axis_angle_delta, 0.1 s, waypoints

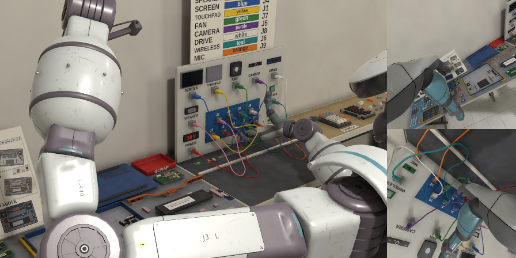R 979 -444 170, 86 13 49, 48 12 -87, 119, tips 22 -45 130, 30 160 130, 5 161 131. L 608 461 482, 0 0 -100, -100 0 0, 119, tips 21 14 152, 30 -130 154, 6 -130 154. Base. Camera -397 959 887, 72 -58 -38, -63 -78 1

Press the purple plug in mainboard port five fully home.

right position: 0.7 -0.2 0.2; rotation: -0.57 -0.77 0.28 1.3; thumb: 0.0 0.0 0.0; index: 0.0 0.0 0.0; middle: 0.2 -0.1 0.0
left position: 0.1 0.0 0.0
base: 0.0 0.0 0.0
